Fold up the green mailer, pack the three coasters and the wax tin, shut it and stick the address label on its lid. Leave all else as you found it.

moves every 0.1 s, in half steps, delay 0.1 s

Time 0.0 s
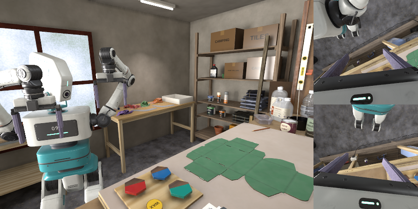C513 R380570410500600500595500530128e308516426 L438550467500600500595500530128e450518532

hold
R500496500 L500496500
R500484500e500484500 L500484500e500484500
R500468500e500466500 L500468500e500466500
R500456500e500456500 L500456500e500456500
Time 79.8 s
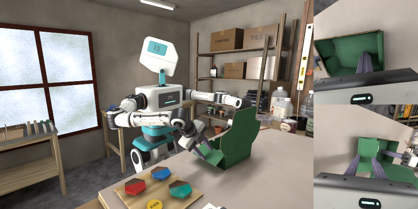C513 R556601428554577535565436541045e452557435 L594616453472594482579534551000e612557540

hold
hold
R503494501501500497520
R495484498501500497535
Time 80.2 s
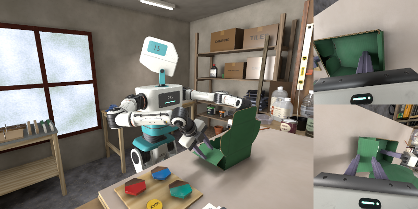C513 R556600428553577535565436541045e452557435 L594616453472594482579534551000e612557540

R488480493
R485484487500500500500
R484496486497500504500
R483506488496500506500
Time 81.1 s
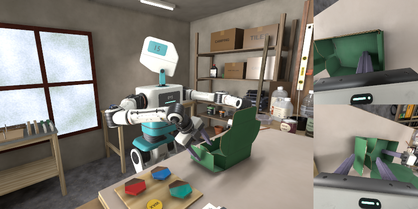C513 R552597426552579533566438542080e450556435 L594616453471594482579534551000e612557540

R493526495493500512500
R488546490485498525500
R494552492482498531500e535478499
R498550496480500532500e546478498
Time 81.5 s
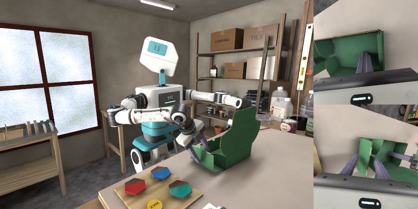C513 R550603425541587528573450547060e452555435 L594616453471594482579534551000e612557540

R502542499481502529500e542486499
R507536501485500523500e540490500
R512524505491500513500
R518512509
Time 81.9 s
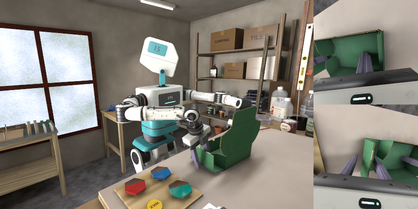C513 R551612425524596516580472552060e462551435 L594616453471594482579534551000e612558540

R520502510499500503500
R518500509
hold
R504500500500500500500
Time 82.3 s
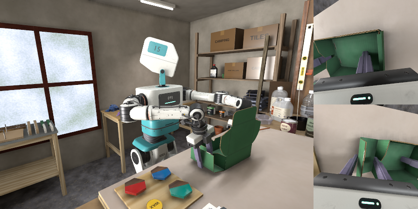C513 R554612427522597515581474552060e466551435 L594616453471594482579534551000e612558540

R502502499
hold
hold
hold
R502494499496500506500
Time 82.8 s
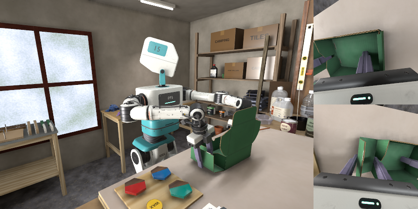C513 R554612427522597514581474552060e467551435 L594616453471594482579534551000e612558540

R504486500494500510493
R505482502491500513500
R505484502492500515490
R509484505492500515500
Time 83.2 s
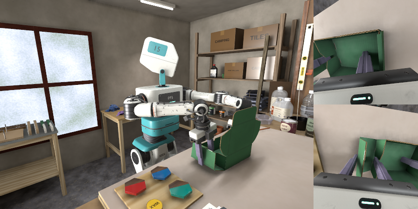C513 R555609428514599509583483554059e471548436 L594616453471594482579534551000e612558540

R517484507491500513489
R518488509492500511500
R521492512496500506500
R525494515501500497497
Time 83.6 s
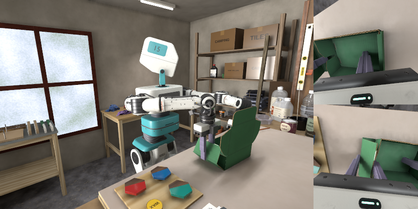C513 R556605429503600502584496554041e479544438 L594616453472594482579534551000e612558540

R528498515507498488514
R528498517515498477500
R525496515521500470531
R524490513522500467500e449520487
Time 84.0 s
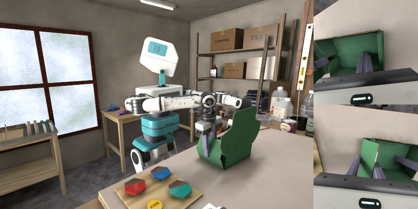C513 R561603432513599508583485554039e480544438 L594616453471594482579534551000e612558540

R521488512522500467540
R518482509522500467522
R517478507522500467518
R514478506520500468500
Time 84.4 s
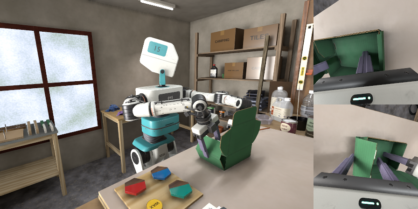C513 R565600434536590524576457549095e470549436 L594616453471594482579534551000e612558540

R513478505520502468500
R511482504519502471500
R508486503516500474500
R511492504510500484500
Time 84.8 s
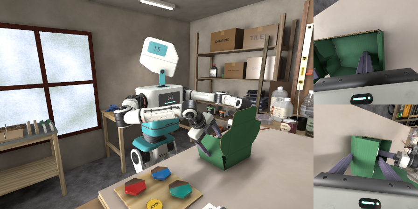C513 R567595436555576535564435541099e461556435 L594616453471594482579534551000e612558540

R513496505504500494500
R511500504
hold
R502502499
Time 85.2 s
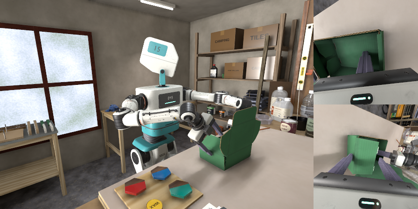C513 R568594437558572538561431539099e459558435 L594616453471594482579534551000e612558540

hold
R502502499503500496500
R497500495507500488500
R494500492513500480500e468520502
R494502492510500484500e479518502
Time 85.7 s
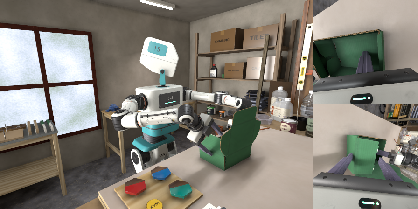C513 R568594436562567540557426537098e457560435 L594616453471594482579534551000e612558540

Re494512501
hold
R503502501500500500481
hold
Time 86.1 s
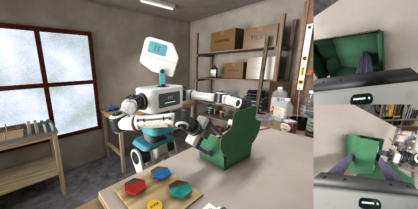C513 R567594435565563542553422534098e454562435 L594616453471594482579534551000e612557540

R502502499
hold
hold
hold
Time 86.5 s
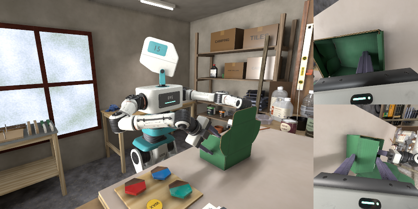C513 R567594436565563542553422534080e454562435 L594616453471594482579534551000e612557540

R502502499501500502482
R498510496498500505500
R496516497495500509483
R492526493493500512500
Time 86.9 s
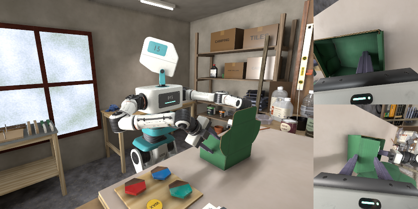C513 R566595435563566541556425535052e455562435 L594616453471594482579534551000e612557540

R496524495491498513500
R496526495490500516500
R498522496492500515500
R503526501495500509500
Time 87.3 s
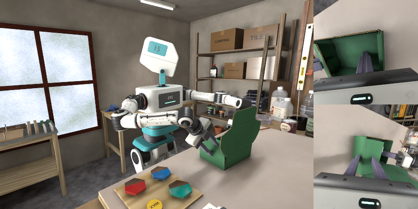C513 R565600434556575536563434540045e457560435 L594616453471594482579534551000e612557540

R508530503497500504497
R506532504491500513500e520490499
R505528502485500525500e539472499
R504518498485500525500e538472501
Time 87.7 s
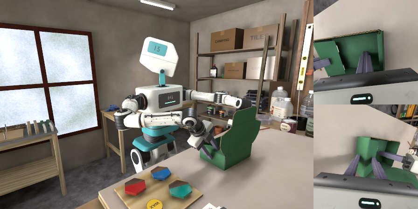C513 R566605435549581532568442544043e460559435 L594616453472594482579534551000e612558540

R501516497487500520497
R501514497489500519500
R502514499491500518493
R501514497490500516496
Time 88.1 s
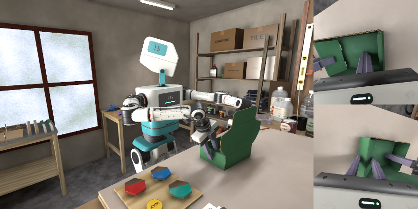C513 R566608435535591523576458549034e468554435 L594616453471594482579534551000e612557540

R503514501490500516500
R502516499490500516500
R502518499491500518497
R502518499491500518500
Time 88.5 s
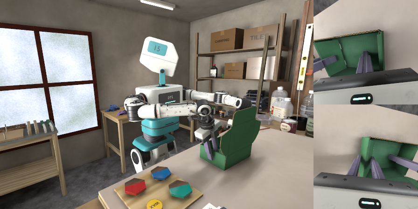C513 R566609435525596516580471552036e474550436 L594616453471594482579534551000e612557540

R501514497490500516496
R502516499490500516500
R502516499490500516500
R501516497490500516500
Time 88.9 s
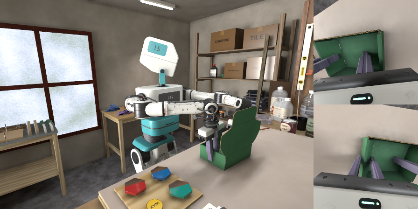C513 R566611435512599508583486554032e482548439 L594616453471594482579534551000e612557540

R499514498490500516500
R498516496490500516500
R498514496491500518468e536492518
R494512492488500521500e545488523
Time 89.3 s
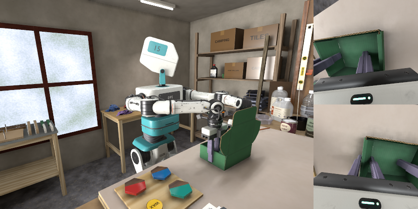C513 R565614435500600500584500554032e490547442 L594616453471594482579534551000e612557540

R488510490486500522500
R488510490490500516500
R486510489
R486514489
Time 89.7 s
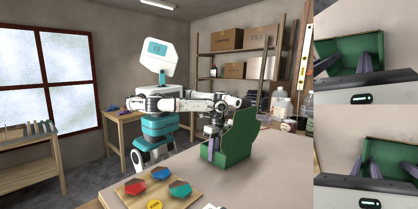C513 R564613434492600495584509554022e495545445 L594615453472594481579534551000e612558540

R496510495494500510500
hold
hold
R495512494487500520508
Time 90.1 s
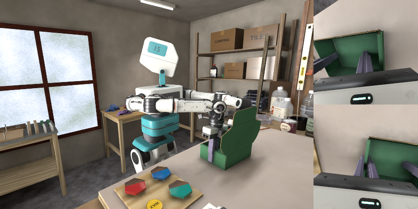C513 R563614433493600496584508554012e493545444 L594616453472594482579534551000e612558540

R496514491484498526517
R496514491484498526500
R496514493
hold
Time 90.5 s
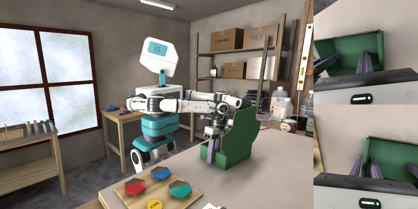C513 R563615432484598490582519554029e498545446 L594616453472594482579534551000e612558540

R499496498497500504500
R502466499505500491500
R508432503513500480500
R508416503515500477500
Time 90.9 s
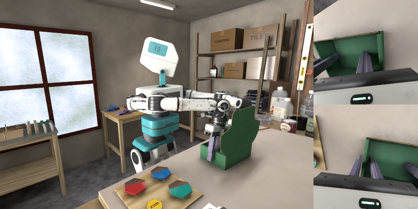C513 R563610432487599491582516554029e499544447 L594616453471594482579534551000e612558540

R512424505515500477500e463470489
R525454515511500486500
R535488521 L496508502
R528514515 L507474510
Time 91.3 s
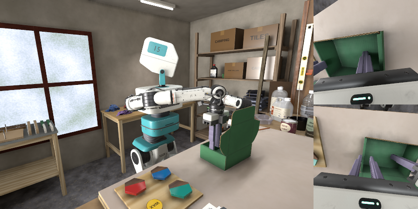C513 R567597435500600500583500555029e492538445 L594616453472594482579534551000e612558540

R509524505 L520434517
R500524500 L528404522
R498526501 L532406529500502500500
R498528501 L539430534497512495500e516460528
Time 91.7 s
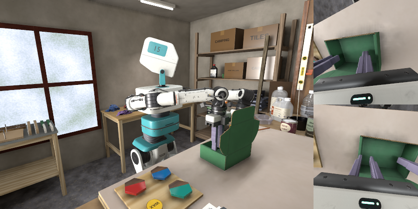C513 R569599436500600500583500555029e495539446 L598601457471594482579534551000e614552542

L543454539496524491500
R498508501 L546468544493532490500
R498488501 L551474549492534488500
R499484503 L550476551492534488500
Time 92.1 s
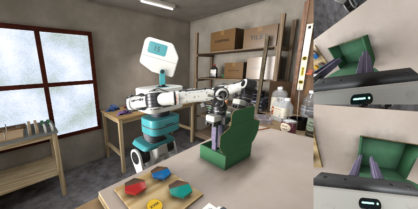C513 R569599436499600500583501555029e496539446 L608591466475595482589530533000e618546549

R501488502501500497500 L546474553492534488500
L548474552494534487500
R499500498 L547476546494532487538e514482538
L533484522492532488500
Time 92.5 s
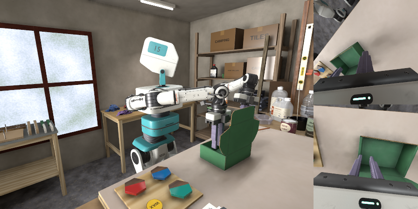C513 R569597436500600500583500555029e496539446 L618585478479596483597522508000e623545559

L518490496493534490500
L509494482495534489500
L509496482495532489500
L510496484493532490500
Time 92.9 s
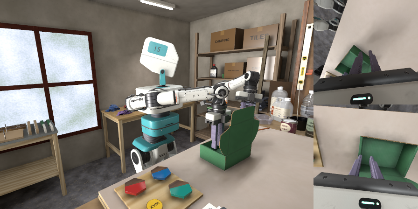C513 R569597436500600500583500555029e495539446 L623582477483597482597514482034e622542560

L510494484493532490500
L508494480493532490500
L508496480493532490500
L511496481493532490500
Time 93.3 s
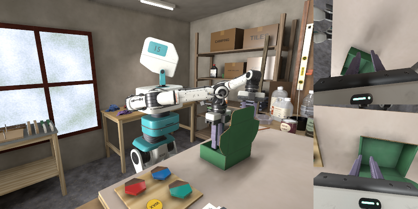C513 R569597436500600500583500555029e495539446 L625581474485597481591506458038e620542556

L511494481493532490500
L509494482492532488500
L509494482492532488500
L510494484493532490500
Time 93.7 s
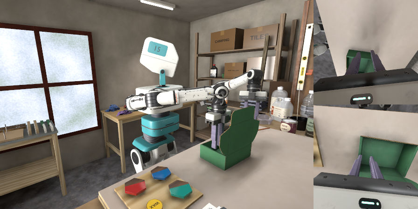C513 R569597436500600500583500555029e495539446 L627580470488597480578496437038e618541552

L509494482495534489500
L511494481495534489500
L509494482493530490500
L506496490495518494500
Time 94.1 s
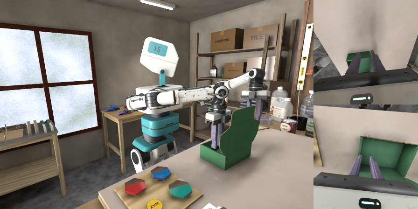C513 R569597436500600500583500555029e495539446 L629579466490597478559488420038e616540549

hold
hold
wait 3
L500498500
hold
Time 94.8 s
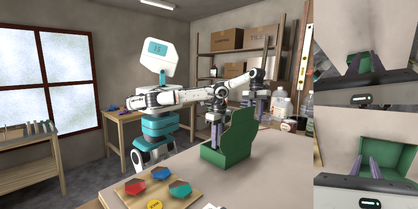C513 R569597436500600500583500555029e495539446 L629578465491597477554486417038e615540548

hold
hold
R504500503 L502500504 B500500499
R507500505500498500500 L504500509500498500500e507494514 B500500495
R510500506 L508502512 B500500490
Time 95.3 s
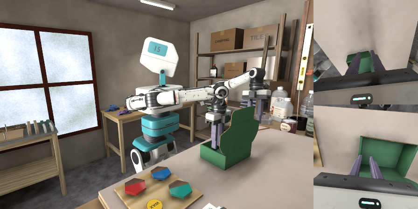C513 R569597436500600500583500555029e495539446 L629578465491597477554486417038e616539548

R510500506500498500500 L508500512500498500500 B500500486
R512500507500496500500 L509502513500496500500 B501500483
R518500509500496500500 L514500520500496500500 B501500482
R521500512500496500500 L516500523500496500500 B500500482
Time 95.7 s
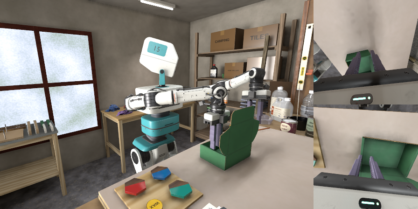C513 R567597435500600500584500554029e493539447 L628578463491597477553485416038e617539547

R523500515500494500500 L517500525500494500500 B500500485
R522498514500494500500 L517500525500494500500 B500500489
R521500512500496500500 L518502523501496502500 B500500494
R520502510500496500500 L516502519501496502500
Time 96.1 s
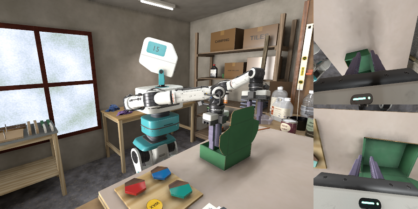C513 R566597434500600501585500553029e493539450 L627578462491597477552485416038e620540546

R517500507500496500500 L512500516500496500500
R512500507e512492510 L508498512
R506500504e503492505 L505500506
hold
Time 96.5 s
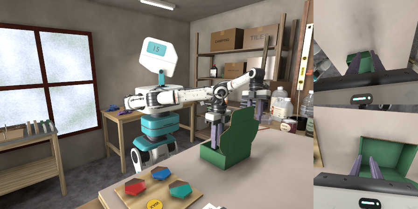C513 R569597436500600501584500555029e497539453 L629578465491597477554486417038e622541549

L500500500
R500500500500498500500
hold
R500500500
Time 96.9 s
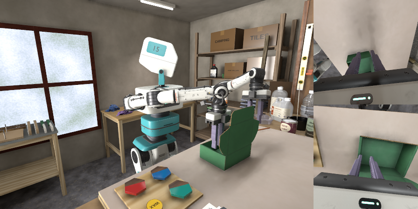C513 R569597436500600501583500555029e497538453 L629578466491597477554486417038e622541550

hold
R487490495497502499540
R460470486496506497540
R432466475494510496540
R413482467492514497540
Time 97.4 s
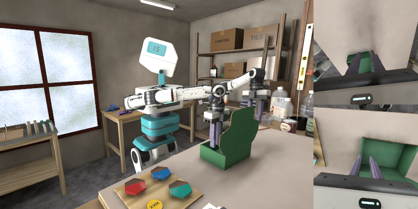C513 R566594435501600499584500554035e492536450 L630578466491597477554486417038e622541550

R405496464491516495540e392490466
R402502463491516495523e389492474
R400504464492514497500
R402508463492512497500
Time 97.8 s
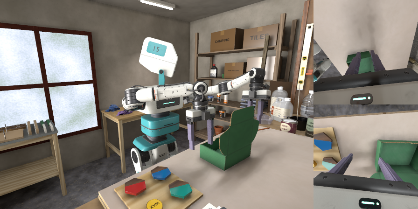C513 R546592427504600491590500544098e469534443 L629578465491597477554486417038e622541550

R404514462493510499500
R406518462496508500500
R406520462496508500500e412516507
R406520462495508498500e411514514
